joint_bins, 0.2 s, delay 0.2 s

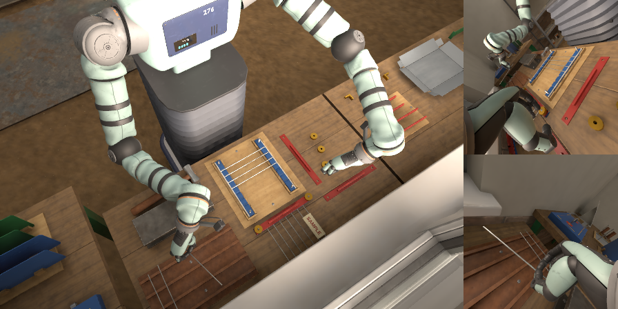R joints 30 20 -12 93 32 -125 131, 540 -304 94, 17 6 -98, 31 -95 0, 0, tips 15 33 90, 16 43 92, 6 38 52. L joints 63 40 -53 51 135 -93 -63, 558 204 98, 0 0 -100, 21 98 0, 19, tips 14 -17 91, 14 -61 92, 5 -36 62. Torso joints 251. Base. Camera 709 -263 1001, -37 22 -90, 52 85 0

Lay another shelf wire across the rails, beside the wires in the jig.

123 132 112 144 132 137 117 0 128 128 128 128 128 128 128 128 128 128 128 128 127 128 128 128 60 128 128 128 128 128 128 128 128 128 129 128 128 128
